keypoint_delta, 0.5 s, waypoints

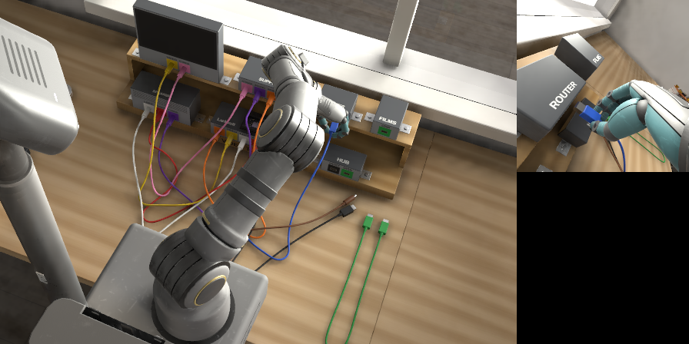R 208 1241 949, 10 99 5, 90 -7 -42, 7, tips 12 29 104, 20 51 105, 6 48 105. Base. Camera 2160, 3 83 56, 100 -4 0

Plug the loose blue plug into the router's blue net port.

R506501512507500497493501503t503519492i498490496m499491496 B500500500
